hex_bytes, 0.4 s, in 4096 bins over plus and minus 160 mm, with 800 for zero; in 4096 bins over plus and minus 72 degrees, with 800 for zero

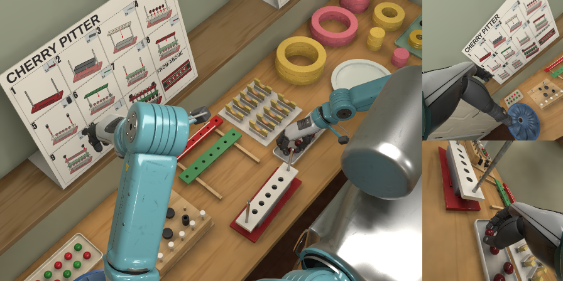R 242 1361 931, -7 100 0, -100 -7 -6, 16, tips 15 32 124, 24 63 125, 6 63 125. L -140 766 502, 0 100 0, 76 0 -65, 96, tips 15 12 123, 21 -106 124, 4 -106 125. Base. Camera 1383, 0 82 58, 100 0 0

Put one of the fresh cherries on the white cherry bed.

8408B2698800800807FC08008008008077EF7FC800800800800800800800800800000800800800800800800800800800800800800
